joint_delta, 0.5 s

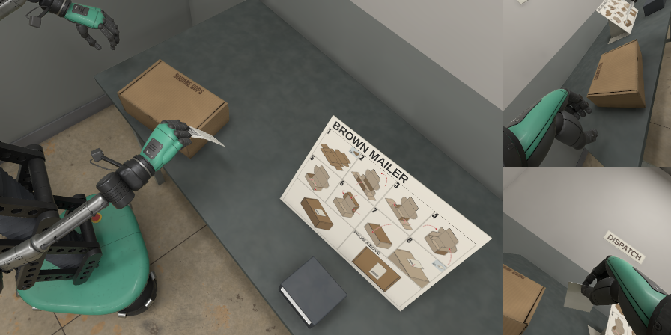R joints -11 13 0 119 62 -25 -46, 499 -150 1043, 72 33 -61, 56 26 79, 0, tips 15 45 123, 17 55 125, 6 45 63, -10 43 56, -22 41 51. L joints -16 32 18 125 54 -68 -21, 400 295 984, 15 -8 -99, -88 45 -17, 32, tips 15 -23 124, 21 -70 126, 4 -71 125, -12 -71 122, -28 -73 109. Torso joints 376. Base. Camera 408 -678 1794, 23 43 -87, 90 -43 2

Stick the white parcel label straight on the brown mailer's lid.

R499499504503497494507500t504516494i504480491m500500500r500500500l501499501 L499499499504498500502501t500500500i500500499m500500500r500500500l500500500 B500575468
